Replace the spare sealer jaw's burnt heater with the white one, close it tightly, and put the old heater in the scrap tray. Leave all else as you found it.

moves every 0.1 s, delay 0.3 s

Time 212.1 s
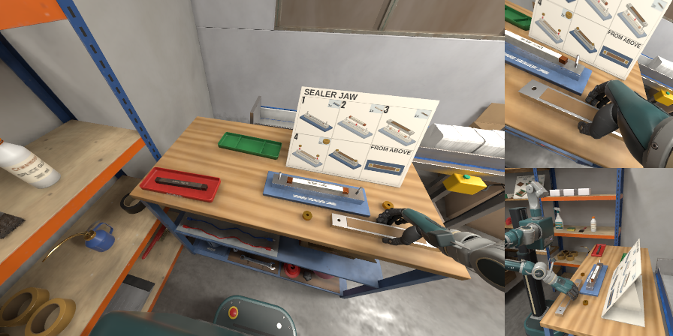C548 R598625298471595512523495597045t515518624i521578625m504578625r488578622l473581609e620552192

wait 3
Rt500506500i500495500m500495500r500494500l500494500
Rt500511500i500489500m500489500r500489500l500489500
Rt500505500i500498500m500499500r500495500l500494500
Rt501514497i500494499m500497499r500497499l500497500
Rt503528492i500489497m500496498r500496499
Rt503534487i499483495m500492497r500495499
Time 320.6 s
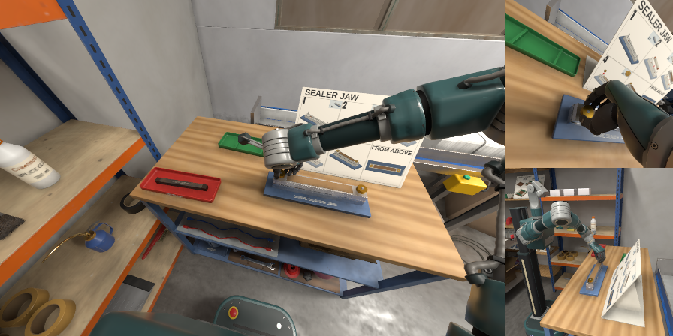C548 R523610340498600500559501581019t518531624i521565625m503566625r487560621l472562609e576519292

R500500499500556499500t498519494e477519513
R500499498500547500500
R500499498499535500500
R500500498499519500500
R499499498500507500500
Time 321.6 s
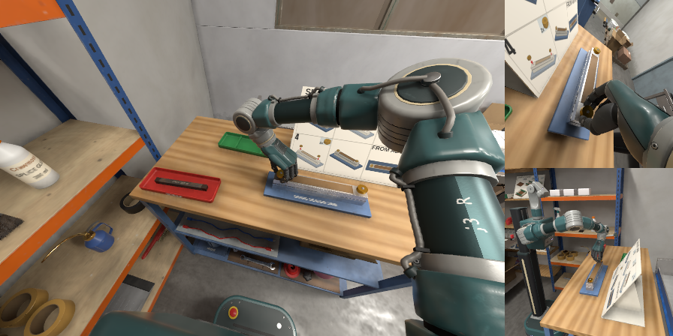C548 R524610340500600500592500460020t518530624i522564625m504565625r487560621l472562609e559531302

hold
R499499498500497500500t499515495i499491497m501495498
R499500497500495500500t500505499i500497500m500498500
R499499497500491500500t500499500i500501500m500501500r500501500l500501500
R499499498500484500500t499499500i500501500m500502500r500502500l500502500
R499500498500468500500t499499500i500502500m500503500r500503500l500503500
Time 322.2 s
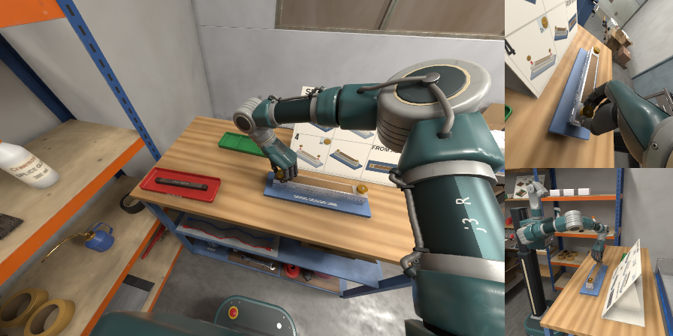C548 R524610341500600500591500460020t517530624i521564625m504565625r487560621l472562609e559531302

R499500499500452500500t498499500i500502500m500503500r500503500l500503500e512485492
R499499499500443499500t498495500i500506500m500506500r500507500l500507500
R498499499500441499500t498492499i499508499m500506500r500511500l500512500e532494487
R498500499500442500500t498494500r500510500
R499500499500442500500i500503500
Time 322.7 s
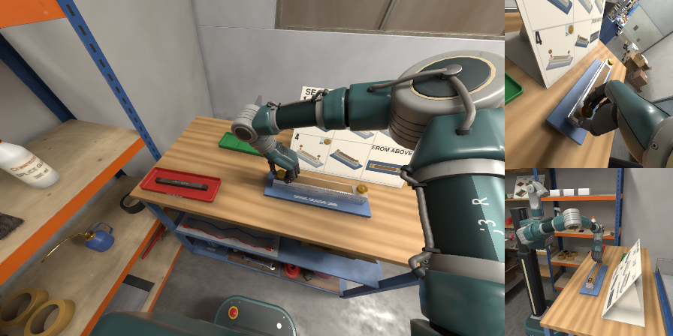C548 R524610340499600500600501499026t518526624i522567626m504568625r487563621l472565609e562527300

R499499499501442500500e544496476
R498499498501442500500i500499500
R498499498500442500500e545501470
R499499499500443500500
R499499499500448501500e532501473
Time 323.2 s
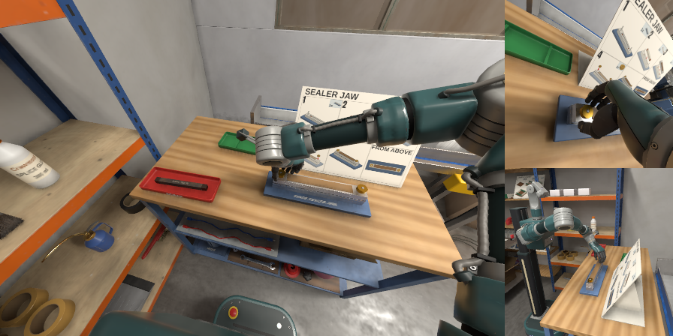C548 R524610340500600500554500584040t515519624i521575625m504574625r487574621l473576609e580524292

R499500499500454501500
R499499499500460501500
R499499500501465501500
R499499501501470501500e507505495
R499499501501473500500e513523498
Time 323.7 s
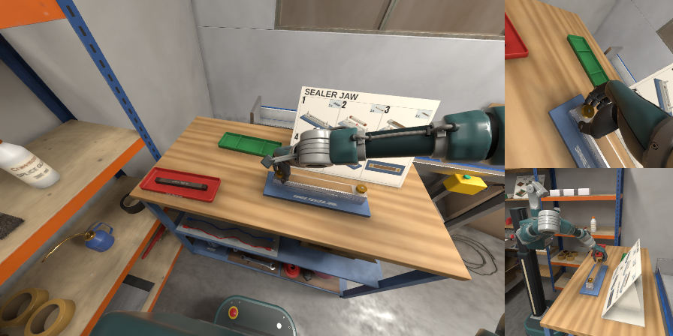C548 R523610340501600499458501591039t515519624i521574625m504574625r487574621l473576609e598524279

R499499500500472500500e519542499
R500500499500468500500e518555501
R500500499500464500500e511561505
R500499500501460500500e501557510
R500500500500453499500
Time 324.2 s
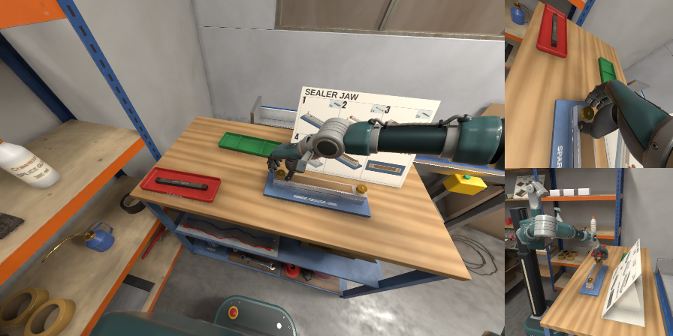C548 R523610340500600500422500562039t515519624i521574625m504574625r487574621l473576609e603532277

R500500500500447499500
R499499500500443500500
R499499501500442500500
R499500500500441499500e454498535
R498500501500442499500e451490532
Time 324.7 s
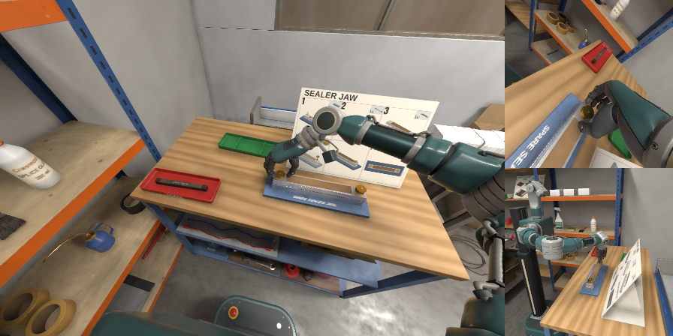C548 R524611340500600500400500493039t515519624i521574625m504574625r487574621l473576609e601555284

R499498501501442498500
R499498501501442498500e454493523
R499500500501442498500e457483518
R499499501501444498500
R500498501501451498500e471479509
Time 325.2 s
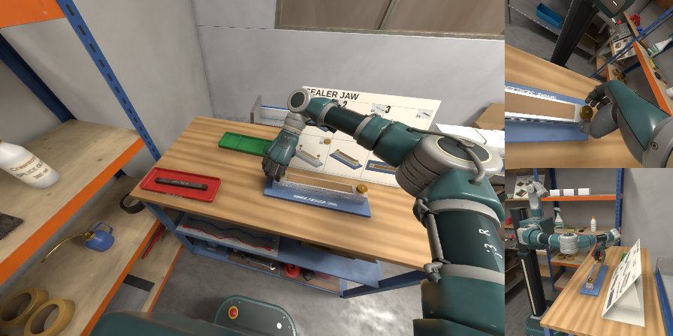C548 R524610340498600500452499412039t515519624i521574625m504574625r487574621l473576609e580555299

R500499500500461498500e479480505
R500499500501477498500
hold
R500500500501498499500
hold
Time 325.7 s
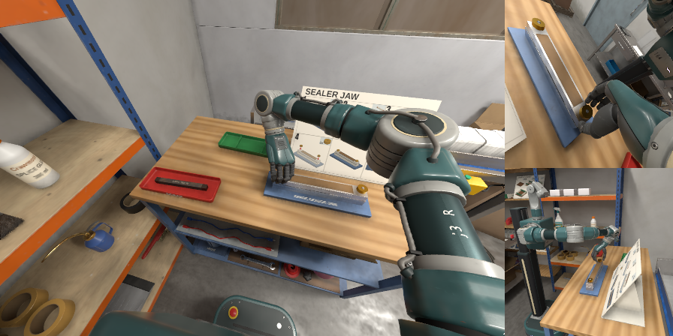C548 R524610340499600499538500407039t515519624i521574625m504574625r487574621l473576609e565547304

hold
Rt500506500i500495500m500495500r500495500l500494500
R499499499500501500500t500511500i500490500m500489500r500489500l500489500
R499499499500502500500t500504499i500499500m500499500r500495500l500495500
R499499500500502500500t501511497i500495499m500498499r500495500l500496500
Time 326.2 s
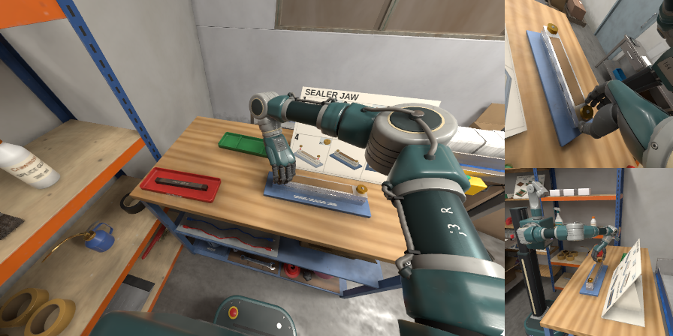C548 R524610340500600500545500411039t515520624i521574625m504574625r487574621l473576609e564546304

R499500499500503500500t500499500i500497500m500497500r500498500l500497500
R499500499500505500500t500497500i500496500m500496500r500497500
R499500499500509500500t499496501i500502501m500496501
R499500499500514500500t500504500i500499500m500500499r500498500l500498500
R498500499500523500500t501514497i500494498m500498499e506502498
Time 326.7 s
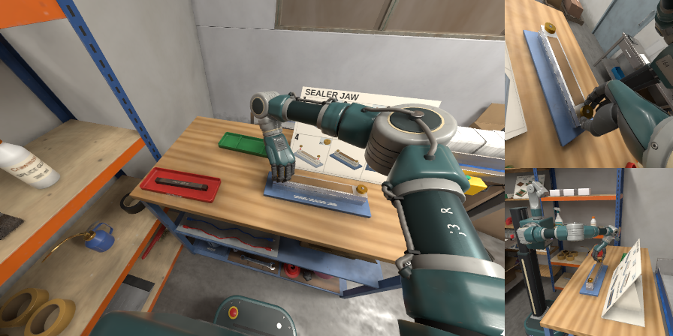C548 R524610340500600500542500409024t516527624i521567625m504566625r487565621l472567609e564546304

R499500499501533500500t502522494i499488497m500495498
R499499499501545500500t502517494i499490497
R499499498500553500500t501513497i499491498r500498500l500499500e532507488
R499500498500558501500
R499499498500559501500t501514496l500499500e544498478
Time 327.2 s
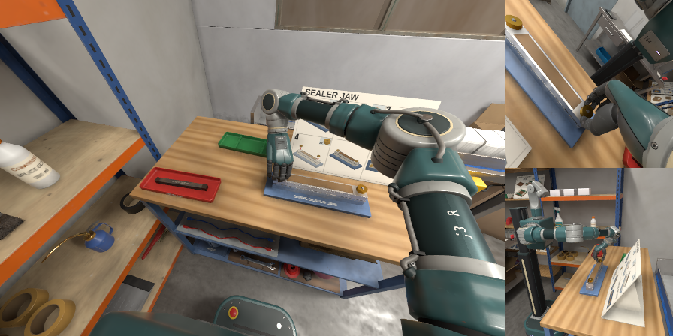C548 R524610341500600500504500400022t515530624i521566625m504566625r487562621l472564609e567547303

R499500498500559501500t501516495i499490497m500495498
R498500498500559500500t502518494i499489497m500494498
R498500498501559500500t502520493i499488496e542489467
R497500498501558501500m501494498
R497500498501554501500e526476471
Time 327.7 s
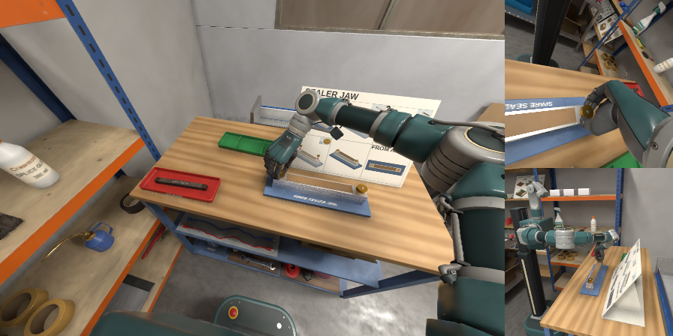C548 R524610340500600500418500443021t515529624i521566625m504565625r487561621l472563609e587548294

R497500498500550501500i500489497
R497500498500543500500e503462485
R497500498500533500500
R497500498500526500500e485459497
R497500499500524500500
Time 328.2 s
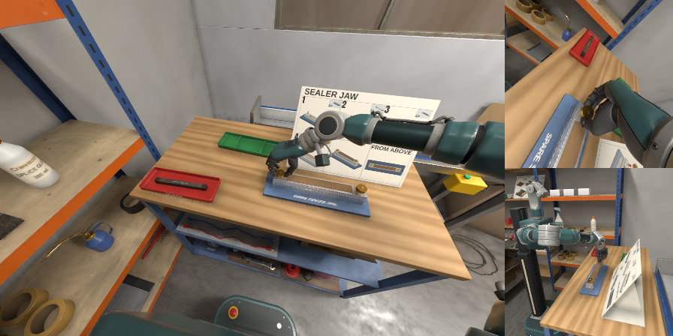C548 R523610340500600500408500539021t514529624i521565625m504566625r487561621l472563609e602534279

R497500499501524499500e455439504
R498500498500521499500t506521493m500493497e450444504
R499500498500517499500e466466502
R499500499500515499500
R499500499500514499500
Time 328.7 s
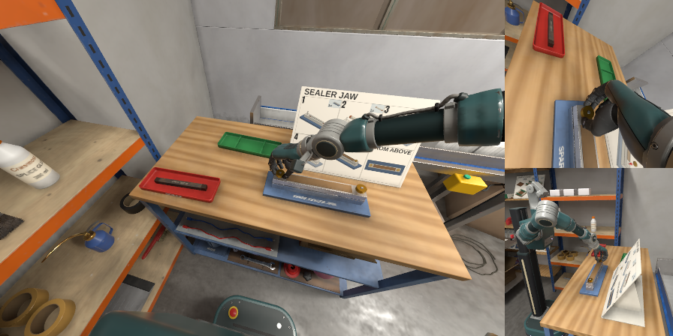C548 R523610340499600500433499574021t513529623i521564625m504566625r487561621l472563609e587509279

R499500499500514499500
R498500499501514499500
R498500499501514498500t506519494m501491497
R498500500500513498500
R498500500500516499500
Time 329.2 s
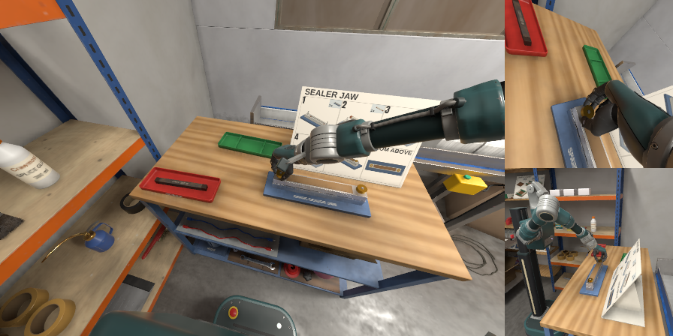C548 R523610340499600499451500587020t514530623i522565625m504567625r487561621l472563609e588510278

R498500500500531499500e491506512
R499500500500547499500e483510520
R498500500500557498500
R499500500500559499500
R499500500500559498500
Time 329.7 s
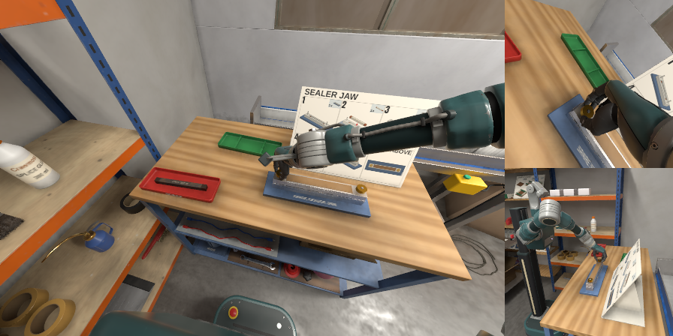C548 R523610340499600499487500599020t516530623i522565625m504566625r487561621l472563609e589515281

R500500500500559498500e461516528
R500500500500560498500t501518494i499488496
R500500500499560499500
R500499500499559499500e469518517
R500499499499557499500
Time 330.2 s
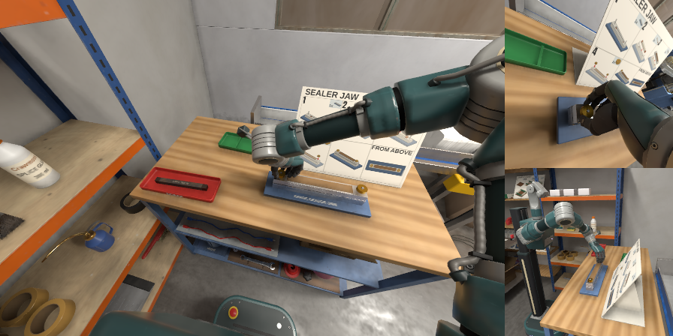C548 R524610340499600501584501555020t518530624i522565625m504565625r487561621l472563609e570521296

R500499499500550499500
R500499499500539500500
R500499498500522500500t499519494m500493498
hold
hold
